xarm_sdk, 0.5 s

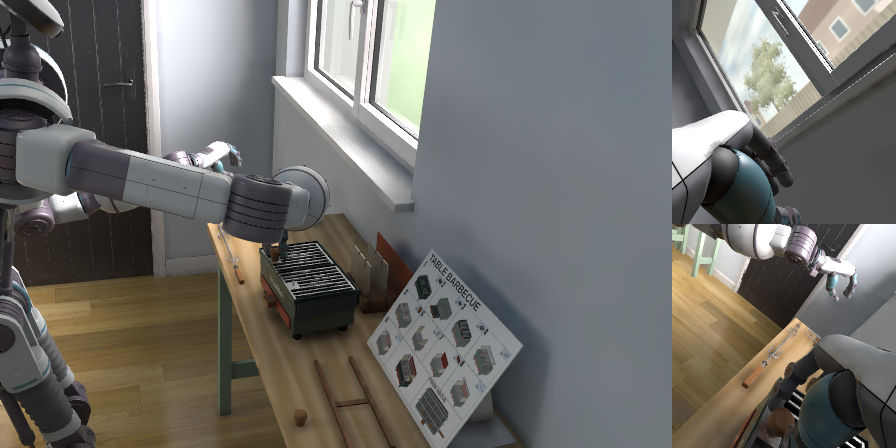R 617 -8 158, -1 1 -100, -9 100 1, 2, tips 6 43 154, 38 75 155, 9 56 87. L 649 550 184, 60 41 -69, -56 -40 -73, 24, tips 22 -36 153, 30 -80 155, 6 -81 155. Base. Camera 43 -1601 1053, 38 82 -43, 92 -39 7
right.set_servo_cartesian([617.1, -8.5, 158.2, 179.7, -0.5, -175.0])
right.set_gripper_position(12)
right.move_thumb(6.2, 43.1, 153.6)
right.move_index(37.6, 74.6, 155.2)
right.move_middle(8.6, 55.8, 87.1)
left.set_servo_cartesian([648.8, 550.1, 183.9, -133.3, -0.7, -55.2])
left.set_gripper_position(175)
left.move_thumb(21.6, -35.5, 153.3)
left.move_index(30.0, -80.3, 154.5)
left.move_middle(6.0, -80.5, 154.5)
base.move(0.0, 0.0, 0.0)

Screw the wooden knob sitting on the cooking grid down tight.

right.set_servo_cartesian([617.1, -8.7, 157.8, 179.7, -0.5, -175.0])
right.set_gripper_position(42)
right.move_thumb(2.7, 40.0, 153.1)
right.move_index(40.4, 78.5, 154.6)
right.move_middle(8.6, 55.8, 87.2)
left.set_servo_cartesian([648.9, 550.1, 183.9, -133.4, -0.6, -55.2])
left.move_thumb(21.6, -35.6, 153.3)
left.move_index(30.1, -80.9, 154.3)
base.move(0.2, 0.0, 0.0)
